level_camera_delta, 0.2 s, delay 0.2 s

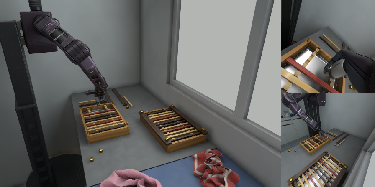R -267 537 1097, 1 100 -3, -35 3 94, 0, tips 12 36 103, 14 44 104, 6 37 54, -8 33 49, -18 32 46. Base. Camera 614, 0 38 92, 100 1 0

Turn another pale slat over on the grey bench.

R496487512501500500515t500483501i498515501m499500507r499500505l500501504 B500500500
